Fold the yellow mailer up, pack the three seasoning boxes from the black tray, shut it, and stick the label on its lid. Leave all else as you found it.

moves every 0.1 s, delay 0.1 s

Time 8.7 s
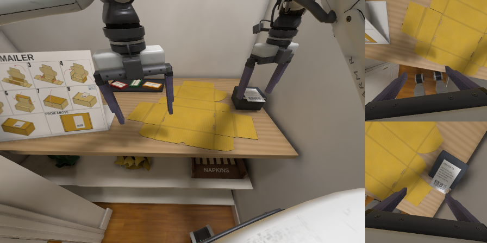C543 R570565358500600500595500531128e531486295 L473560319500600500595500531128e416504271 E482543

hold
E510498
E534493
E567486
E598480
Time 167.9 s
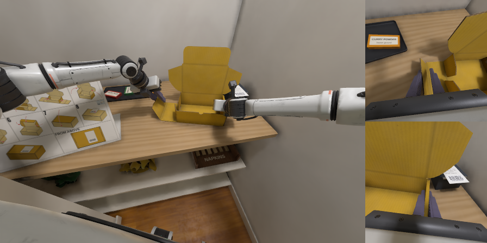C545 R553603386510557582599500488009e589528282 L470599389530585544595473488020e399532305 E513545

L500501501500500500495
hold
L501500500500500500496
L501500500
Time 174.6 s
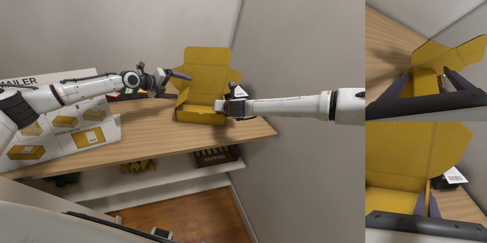C545 R553603386511557582599500487009e589528282 L500581392575540552551414493117e397547303 E513545

L498503501499500498460
L496507501500500499468
L496510500
L496510500
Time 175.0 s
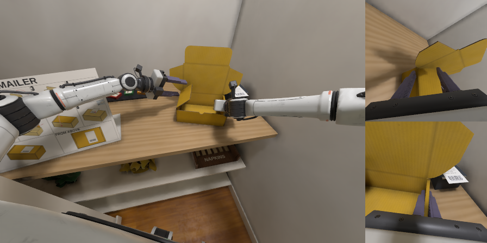C545 R553603386511557582599500487009e589528282 L498583392576539552549413493070e396549302 E513545

L497509500500501501500
L501510500500501508500
L505504500502500514500
L506502500502500516500e510469510
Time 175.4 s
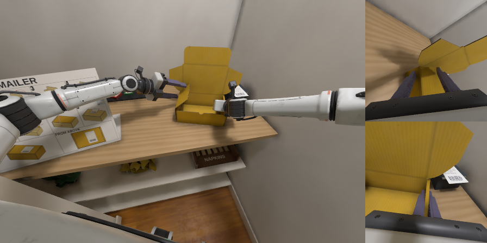C545 R553603386511557582599500487009e589528282 L498586392572547552559419491070e397546304 E513545

L505503501502500516500
L504503501502500517500
L504504501502500517500
L504504501502500516500
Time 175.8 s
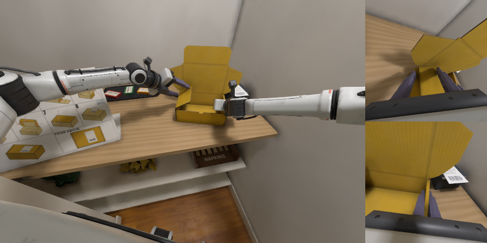C545 R553603386511557582599500487009e589527282 L500586392558561554577437489070e404535308 E513545

L503505501502499516500
L503505501502499516500
L504505501502500517500
L503505500502500517500
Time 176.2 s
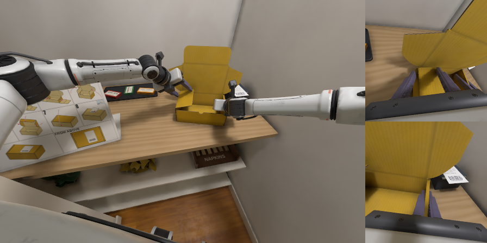C545 R553603386511557582599500487009e589528282 L501588393541572556590459488070e413530312 E513545

L503505500502500515500e523487506
L502504501501500509500
L501501501
L499502500500500501500
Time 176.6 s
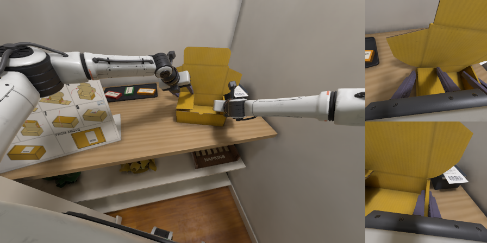C545 R553604387511557582599500487009e588528282 L502590393530576558595472487070e420527313 E513545

hold
hold
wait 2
L500500500
hold
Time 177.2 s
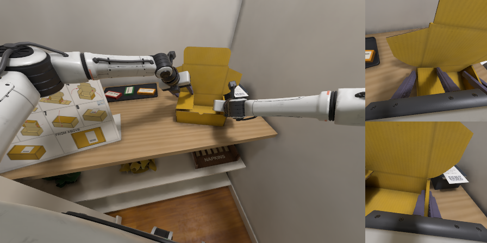C545 R553604386511557582599500487009e589528282 L502590393530576558595473487070e419527313 E513545

hold
hold
L501504500501500508492
L501507499502500515500
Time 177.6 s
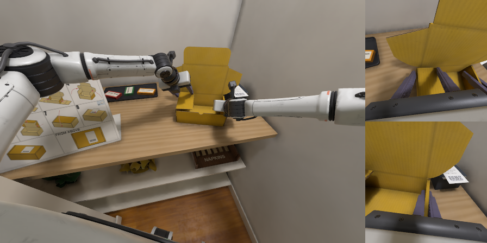C545 R553604386511557582599500487009e589528282 L502590393529576558596474487070e422527314 E513545

L501508499502500518500
L499509500503499517500
L496514502508499510490
L494520503513500502490e495507500
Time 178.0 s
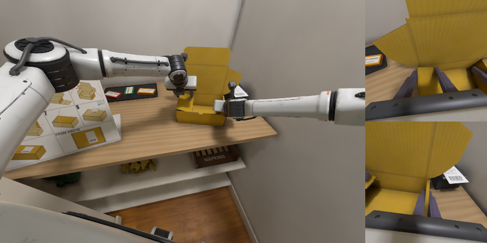C545 R553604387511557582599500487009e588528282 L502594393509577563599499487055e431525315 E513545

L495523503515500498500e494512501
L498520503515500497478
L495516500510500498500
L493518496504501499467
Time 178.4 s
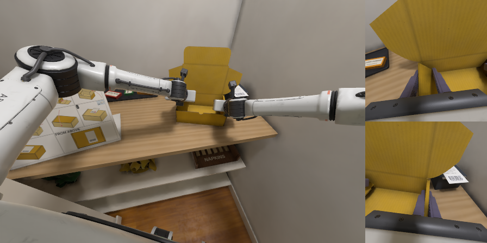C545 R553603387511557582599499487009e589528282 L499601394510562578599501487031e428530316 E513545

L493513498
L498511498500501499500
L500510499
L499510499500501500500
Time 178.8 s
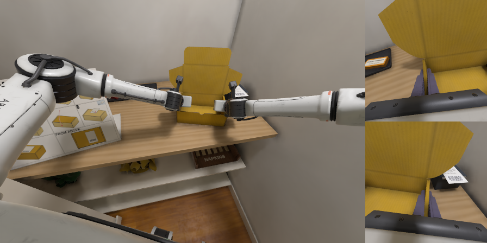C545 R553603387510557582599500488009e589528282 L496603394510558581599500487009e426532315 E513545

L499510500
L498511501501501500500
hold
hold
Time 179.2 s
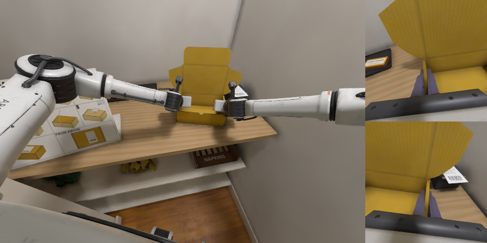C545 R553603387511557582599500487009e589528283 L496603394510558581599500487008e426532316 E513545

hold
hold
L498513501501500501508
L497516502501500502500
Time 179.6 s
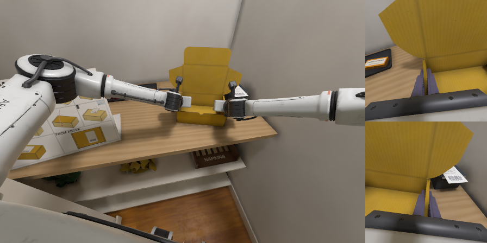C545 R553603387511557582599500487009e589528283 L496603394510558581599501487008e426532316 E513545

L497519502501500504500
L497521502501500504500
L497521502501500504500
hold
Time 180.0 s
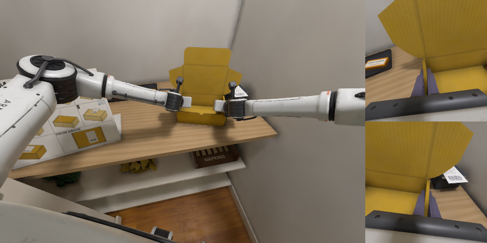C545 R553604387511557582599500487009e589528283 L496603395510557581599502486009e426533316 E513545

hold
hold
L498516502499499503508
hold
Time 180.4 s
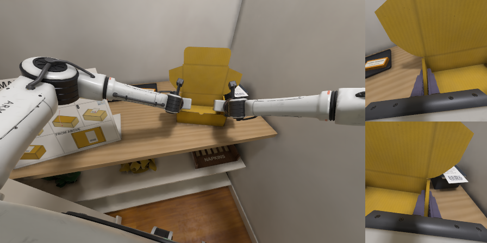C545 R553603387511557582599500487009e589528283 L496604395510557581599503486010e427533316 E513545

hold
hold
hold
L498518502
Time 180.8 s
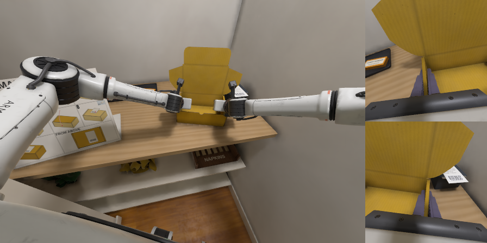C545 R553604387511557581599500487009e589528283 L496605394509558581599504486010e427533316 E513545

L498523502e507510501
L498528502
L498531502
L497531502
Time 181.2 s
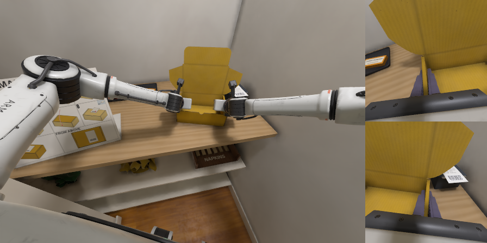C545 R553603387511557581599500487009e588528283 L496606395509560579599503486011e428533317 E513545

hold
hold
L497528504506499502510
L497527504506499501506
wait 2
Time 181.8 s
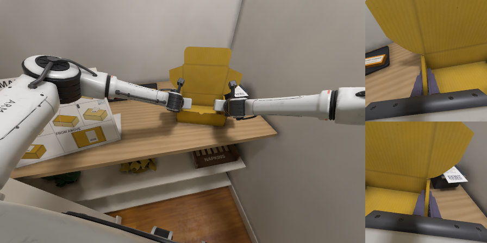C545 R553603387511557581599500487009e588528283 L496607395509561578599503486010e428533317 E513545

hold
L496527504506498501500
hold
hold
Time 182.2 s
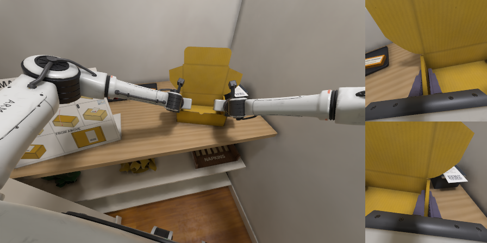C545 R553603387511557581599500487009e588528283 L497607395510561578599504484016e428533317 E513545

L496526504
L496517503506497499500
L496506503506497498500
L496496503506497497500e497503500
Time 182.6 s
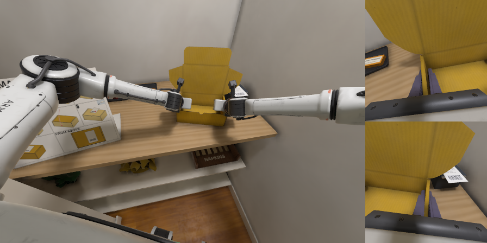C545 R553603386511557581599500487009e589527282 L496606394510562578599502485016e427532316 E513545

L497487503507498497500e495496499
L499488502e495499499
L500494501503500499500e498502500
Le499501500
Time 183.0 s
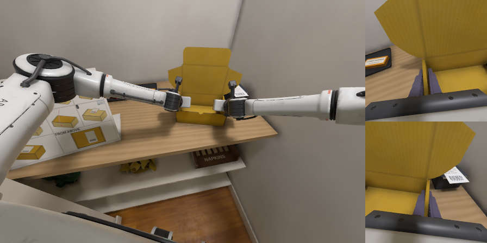C545 R552603386510557581599500488009e589528282 L496603394511558581599500487016e425532315 E513545

hold
hold
hold
R501502501500500500521 L500485497499500500514
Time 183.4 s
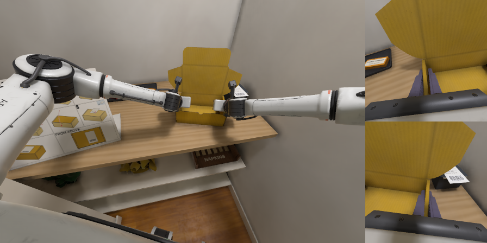C545 R552604386510557581599500488009e589528282 L496603394511558581599500487016e425532315 E513545

R501499500 L499469494497500500500
R500485498499500500500 L499462494497500500500e493473495
R500468496497501500500 L500466495496501501500
R500460494497501500500 L503478498493504500500
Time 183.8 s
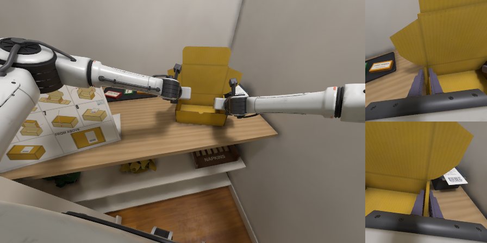C545 R552597385510559580599500487030e589522281 L495588391511561578599500486030e422522313 E513545

R498463491497500500500 L506491502490507499500
R490475476496500501500 L508496505489508499500
R481487460495500501500 L508495505489509499500
R478492452495500501500 L508495503489509498500
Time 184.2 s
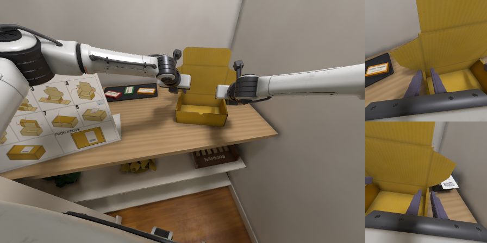C545 R548585374510564577599500487030e592511276 L498585393520573565597496475030e421519312 E513545

R477493451495499501500e501479490 L507496503490508498500
R477493452494499501500 L506498502494506499500
R477493452494499501500
R477493451495500501500
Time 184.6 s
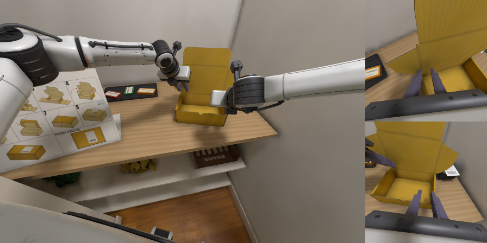C545 R538581353507569572599501489030e593503272 L501584394527578556594491467030e422520313 E513545

R477494451495500501500
R477493451494499501500
R477493451494499502500e491483493
R476493451495500502500
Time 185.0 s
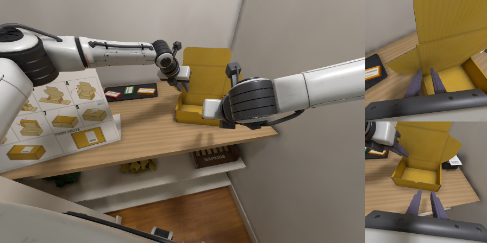C545 R528578331505575566599502490030e590496269 L501584394527578556594491467030e422520313 E513545

R478493455495500501500
R487496472
hold
R499501500
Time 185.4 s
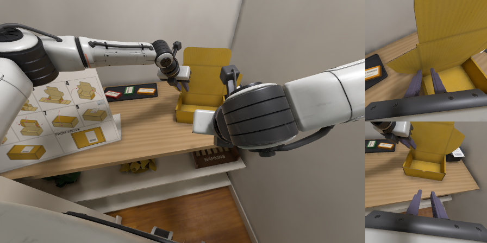C545 R522576318504577563599503490030e587492268 L501584394527578556594491467030e422520313 E513545

hold
hold
hold
R499500499 L500500500
R499499499 L499499500
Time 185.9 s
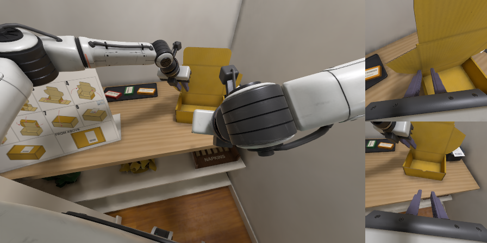C545 R522576318504578563599503490030e586492268 L501584394527578556594491467030e422520313 E513545

hold
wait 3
L499500500 B501500499
R501500500 L498500499 B501500498
L498501499500499500500 B501500497
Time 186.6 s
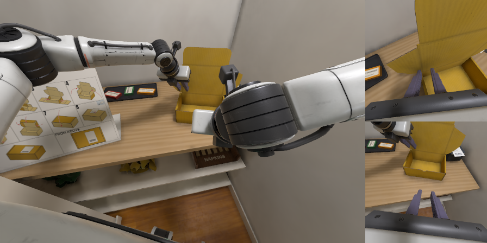C545 R522576318504578563599503490030e587492268 L500583394527578556594491467030e421520312 E513545

R502500499 L497500499 B500500496
R502500499 L496500499 B501500494
R502500499500501500500 L495500499500499500500 B501500493
R502500500 L493500499 B502500492
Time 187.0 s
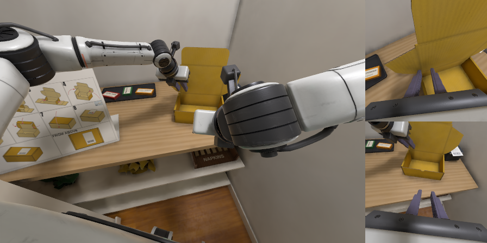C545 R522576318504578563599503490030e587492267 L499583393526578557594491468030e420520312 E513545

L491500499500499500500 B502500492
R501500500 L489500499500498500500e493496497 B502500491
R502500500 L488500498 B502500489
R502500499500501500500 L488500497500498500500 B502500488
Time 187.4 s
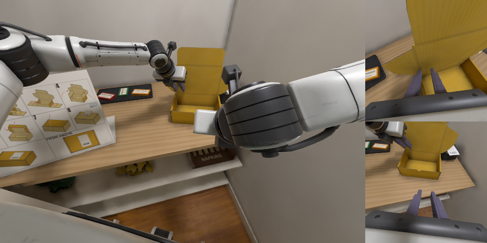C545 R523576318505578563599503489030e588492267 L494583392525578557595491471030e417519311 E513545

R502500499 L487501498500498500500 B502500487
L485500497499498500500 B502500487
R502500500 L483500497499497500500 B503500486
L483500496500497500500 B503500485
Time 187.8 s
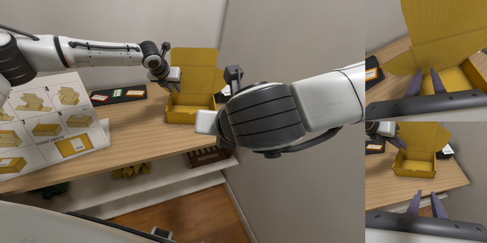C545 R524576317505578563599503488030e588492266 L488583391523578558596491474030e412519310 E513545

R502501500 L482501496500497500500 B503500484
R502500499500501500500 L480500495500497500500 B503500483
L479500495500497500500e485497492 B504500482
R501500499 L479500495500497500500 B504500481
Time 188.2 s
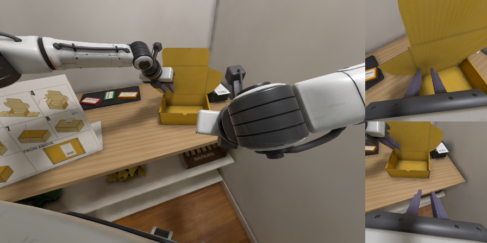C545 R525576317506578563599503487030e589492266 L480583389521578559597491478030e405518307 E513545

L478500495500496500500 B504500481
R501500500 L476501493500496500500 B504500480
R501500500 L475500493500496500500 B504500480
R501500500500501500500 L475500492499496500500 B504500479
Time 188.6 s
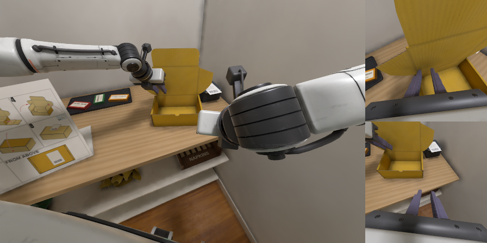C545 R525576317506578563599503487030e589492266 L469584386518578560598490484030e397519302 E513545

R501500499 L474500492499496501500 B504500478
R501500499 L474500491500496501500e483501487 B504500478
L473501490500495500500e482500485 B504500478
R501500500 L472500490500495500500 B504499477
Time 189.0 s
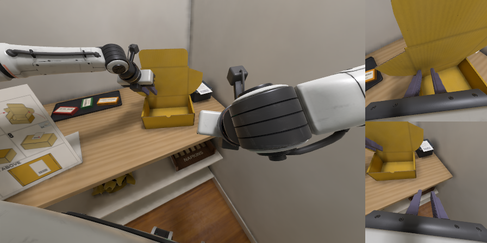C545 R525576317506578563599503486030e589492266 L458583382513578561599491490030e389520296 E513545

R501500500 L472500489500496500500 B505499476
L473500488500496500500 B505500476
L471501488499495500500 B504500476
L470501487499495500500 B504500476
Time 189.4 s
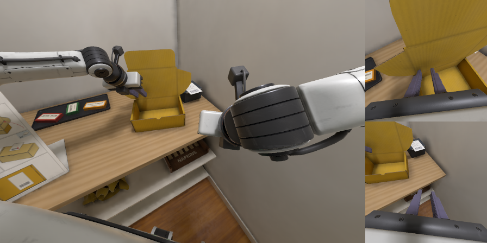C545 R526576317506578563599503487030e590492265 L445583377509578562600491497030e381523289 E513545

L472499486500495500500 B505500476
L472500486500495500500 B505500476
L472501486500495501500 B505500476
L472500485500495501500 B505500475
